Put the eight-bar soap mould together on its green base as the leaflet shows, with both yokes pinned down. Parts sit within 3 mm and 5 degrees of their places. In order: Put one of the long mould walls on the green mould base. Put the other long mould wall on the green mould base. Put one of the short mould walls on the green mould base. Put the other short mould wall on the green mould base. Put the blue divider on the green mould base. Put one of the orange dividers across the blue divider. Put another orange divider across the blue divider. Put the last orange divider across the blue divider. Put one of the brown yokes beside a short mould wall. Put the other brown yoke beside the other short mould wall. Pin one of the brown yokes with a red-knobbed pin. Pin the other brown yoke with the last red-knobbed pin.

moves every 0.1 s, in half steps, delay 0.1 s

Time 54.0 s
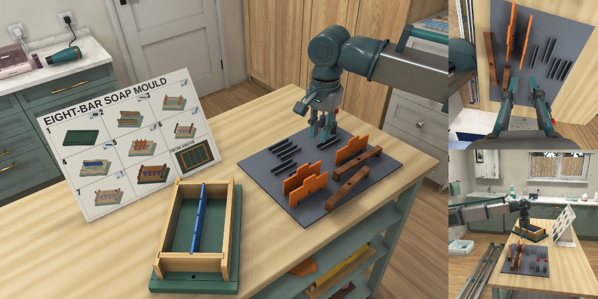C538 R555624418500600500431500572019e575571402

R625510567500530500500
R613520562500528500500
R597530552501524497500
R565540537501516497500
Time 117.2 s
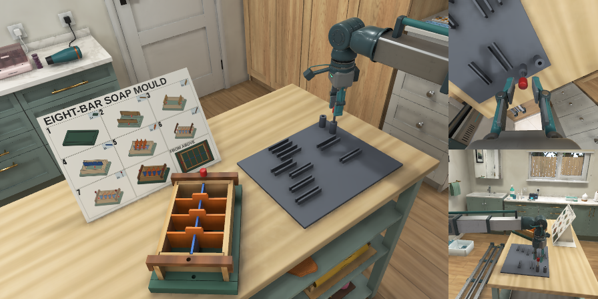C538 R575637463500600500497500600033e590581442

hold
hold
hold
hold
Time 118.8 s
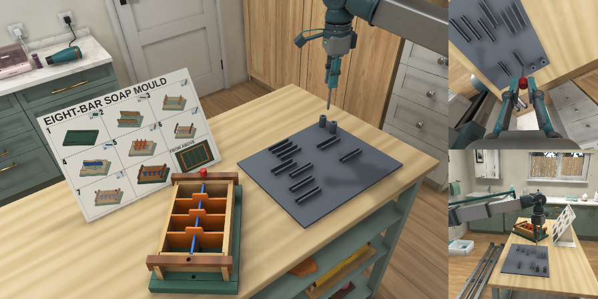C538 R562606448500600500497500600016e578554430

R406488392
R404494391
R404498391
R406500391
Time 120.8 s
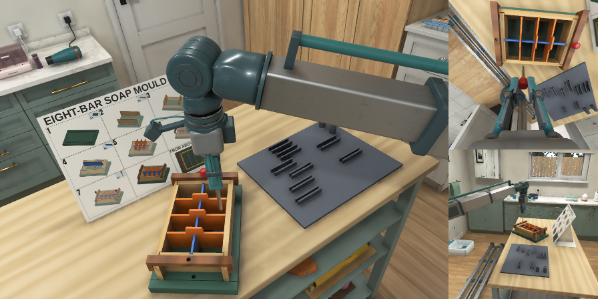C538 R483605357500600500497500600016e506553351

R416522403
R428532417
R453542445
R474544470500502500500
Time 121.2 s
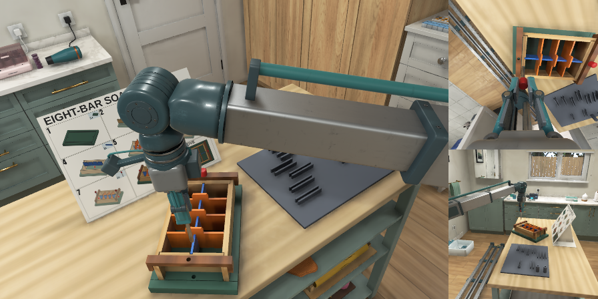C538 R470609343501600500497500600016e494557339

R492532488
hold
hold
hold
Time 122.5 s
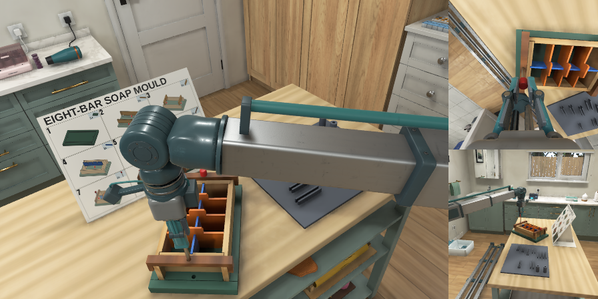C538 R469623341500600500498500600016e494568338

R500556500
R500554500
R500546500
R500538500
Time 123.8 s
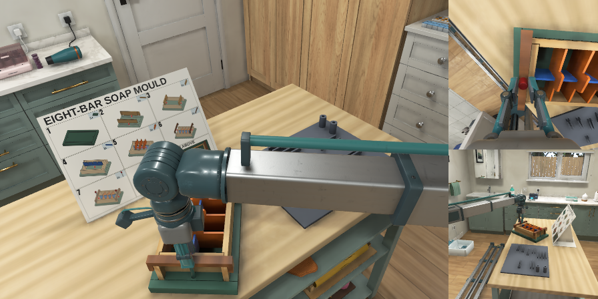C538 R469637341500600500497500600029e494581338

R500496500
R500480500
R500458500500500500540
R500428500500500500540
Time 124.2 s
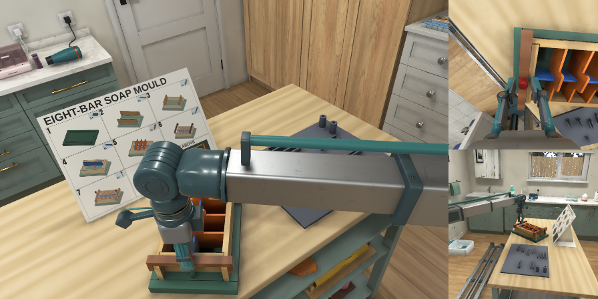C538 R469635341500600500497500600029e494578338

R500410500500500500540
R500402500500500500540
R500410500499500498540
R500426500499500498540
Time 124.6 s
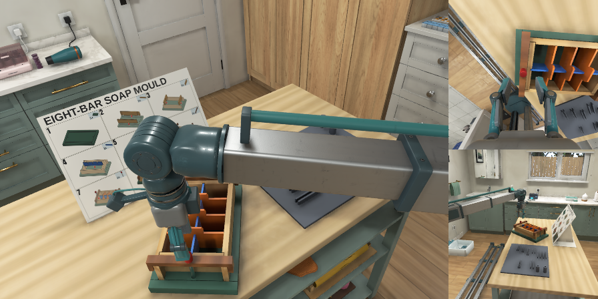C538 R469621341500600500497500600060e494565338

R500446500500500500529
R500468500
hold
R500496500
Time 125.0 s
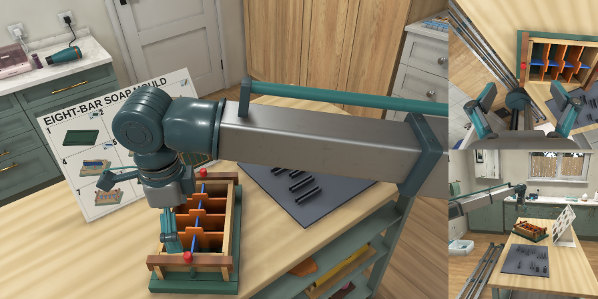C538 R469612341500600500497500600096e494559338

hold
hold
hold
hold
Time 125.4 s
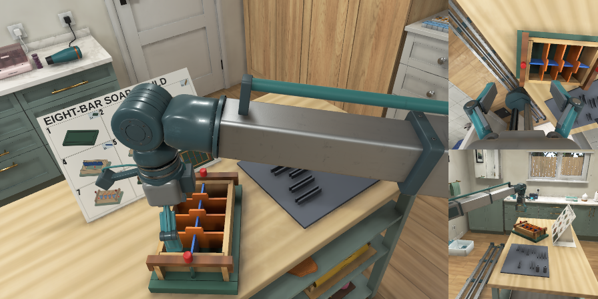C538 R469611341500600500497500600096e494559338

hold
hold
hold
hold
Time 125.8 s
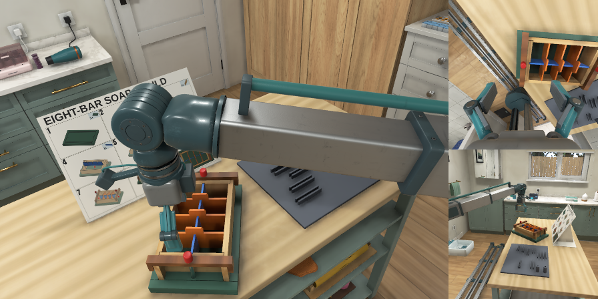C538 R469611341500600500497500600096e494559338

done
